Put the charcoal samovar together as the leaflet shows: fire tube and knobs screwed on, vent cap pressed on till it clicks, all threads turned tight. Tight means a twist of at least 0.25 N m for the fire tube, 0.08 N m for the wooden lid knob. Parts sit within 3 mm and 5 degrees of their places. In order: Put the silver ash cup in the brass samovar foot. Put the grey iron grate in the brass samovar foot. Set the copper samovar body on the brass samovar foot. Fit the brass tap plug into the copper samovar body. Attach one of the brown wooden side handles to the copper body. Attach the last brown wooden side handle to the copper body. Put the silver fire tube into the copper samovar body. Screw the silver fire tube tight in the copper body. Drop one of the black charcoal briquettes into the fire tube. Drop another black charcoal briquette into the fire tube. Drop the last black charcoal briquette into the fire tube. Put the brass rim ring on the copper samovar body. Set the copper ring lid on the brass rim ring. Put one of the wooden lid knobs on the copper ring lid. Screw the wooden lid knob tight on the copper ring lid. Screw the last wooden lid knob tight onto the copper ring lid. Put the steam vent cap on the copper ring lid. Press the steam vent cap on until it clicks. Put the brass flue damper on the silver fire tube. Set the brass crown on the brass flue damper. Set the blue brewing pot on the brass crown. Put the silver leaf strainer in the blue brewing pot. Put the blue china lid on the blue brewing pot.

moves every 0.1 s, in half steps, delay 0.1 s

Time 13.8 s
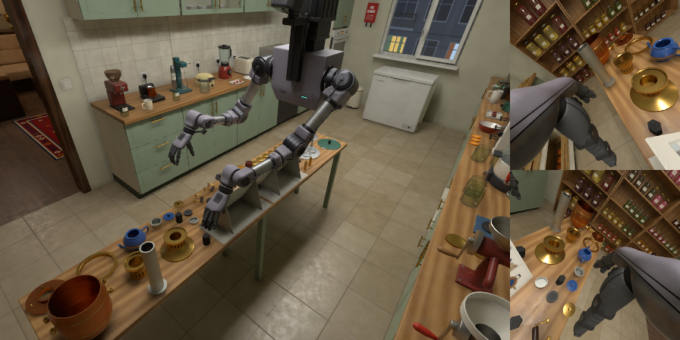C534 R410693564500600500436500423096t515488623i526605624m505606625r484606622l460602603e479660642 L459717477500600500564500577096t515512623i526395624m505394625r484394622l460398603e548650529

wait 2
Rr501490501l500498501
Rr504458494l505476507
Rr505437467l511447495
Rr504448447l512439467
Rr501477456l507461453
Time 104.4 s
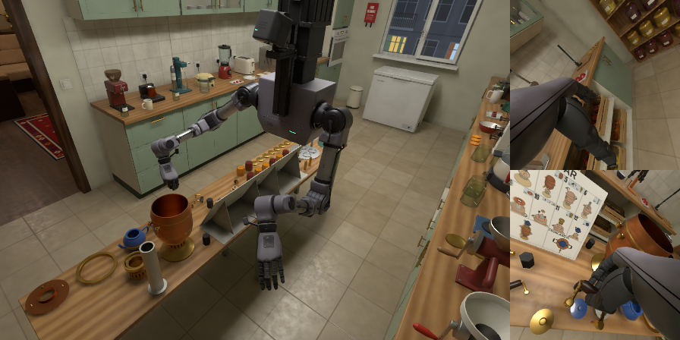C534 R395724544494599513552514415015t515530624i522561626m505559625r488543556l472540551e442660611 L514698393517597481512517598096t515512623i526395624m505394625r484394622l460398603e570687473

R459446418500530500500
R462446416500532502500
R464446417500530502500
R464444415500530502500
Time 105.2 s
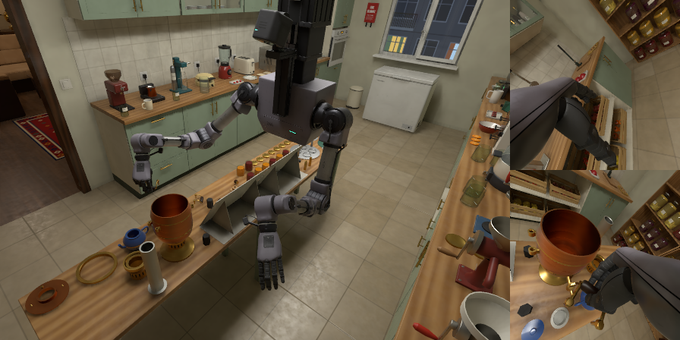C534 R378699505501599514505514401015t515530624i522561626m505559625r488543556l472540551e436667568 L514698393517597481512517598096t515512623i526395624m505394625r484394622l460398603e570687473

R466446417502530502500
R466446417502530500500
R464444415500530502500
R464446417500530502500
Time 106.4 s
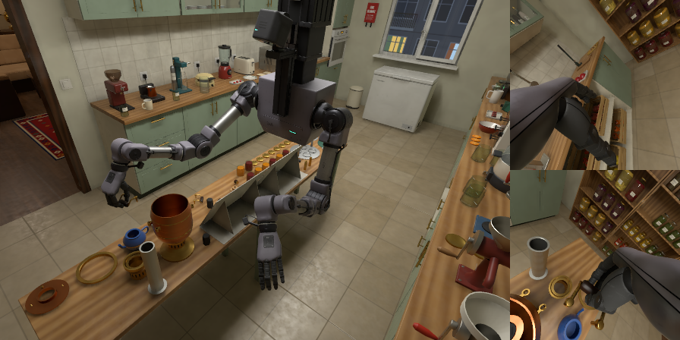C534 R373690462508599512452514413015t515530624i522561626m505559625r488543556l472540551e443655524 L514698393517597481512517598096t515512623i526395624m505394625r484394622l460398603e570687473

R559582478500510500500
R552576479500508500500
R544564481500506500500
R533546487500506500500
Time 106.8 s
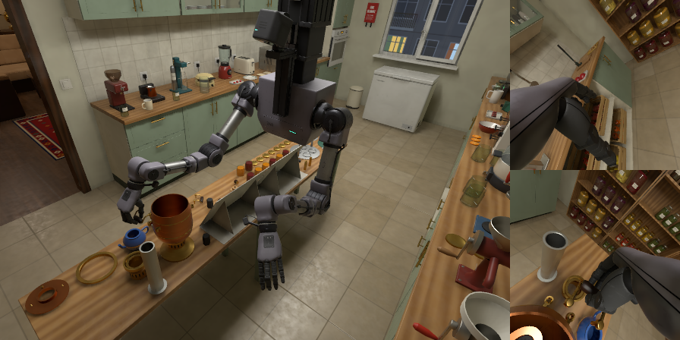C534 R385706457508599511447514417015t515530624i522561626m505559625r488543556l472540551e454664524 L514698393517597481512517598096t515512623i526395624m505394625r484394622l460398603e570687473

R519528493
R509512497
hold
hold
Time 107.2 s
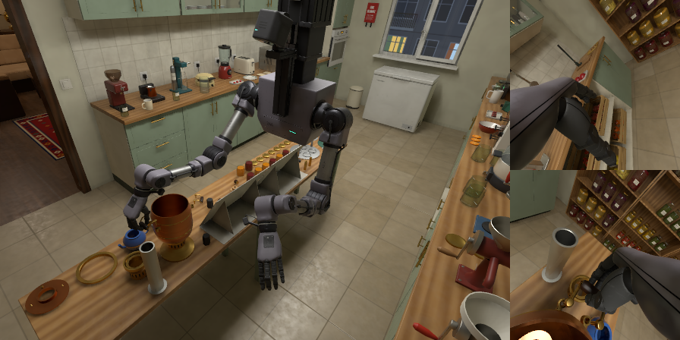C534 R388710456509599511445514418015t515530624i522561626m505559625r488543556l472540551e456666524 L514698393517597481512517598096t515512623i526395624m505394625r484394622l460398603e570687473

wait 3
R500502500
R500506498
R500510498
R500512500498500500500
R500510500
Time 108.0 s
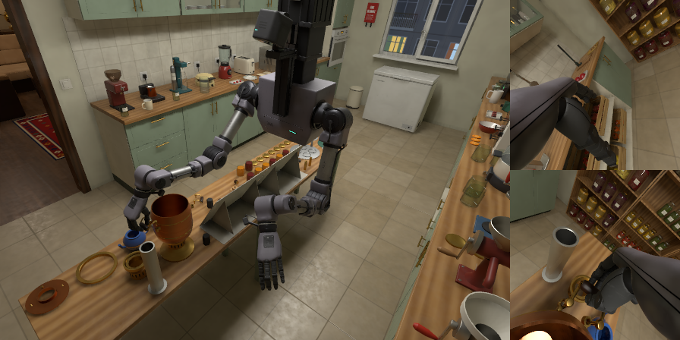C534 R388711456509599511445514418015t515530624i522561626m505559625r488543556l472540551e456666524 L514698393517597481512517598096t515512623i526395624m505394625r484394622l460398603e570687473

R498510500
R498510498
R500510500
R500510500
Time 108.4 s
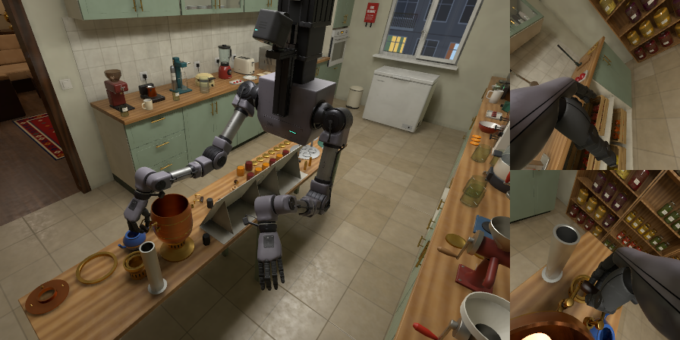C534 R387714456509599510445514417015t515530624i522561626m505559625r488543556l472540551e456666524 L514698393517597481512517598096t515512623i526395624m505394625r484394622l460398603e570687473

R500510500m500493497
R500510500
R500510500
R500510500
